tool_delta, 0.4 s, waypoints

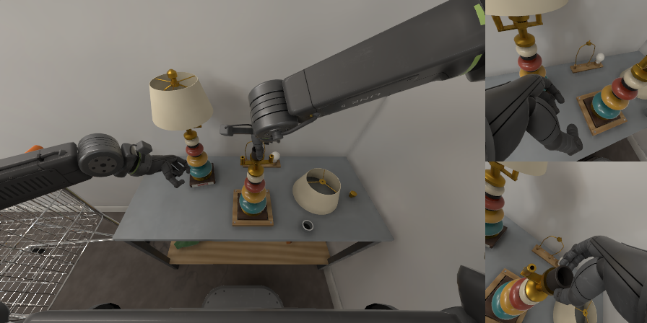R 42 311 321, 1 100 -1, 7 1 100, 31, tips 7 17 104, 20 61 105, 5 60 104, -8 34 52, -18 33 47. L -161 384 279, 64 72 -25, -3 -31 -95, 23, tips 13 -15 91, 14 -64 91, 5 -37 63, -8 -33 55, -18 -33 50. Base. Head 0 48. Camera 656, 0 74 67, 100 0 0

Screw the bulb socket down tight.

R499500499499500389501t500501500i500501500m500500500r500500500l501500499 L500500500500499501501t500500500i500499501m500500500r500500500l500500500 B500501500
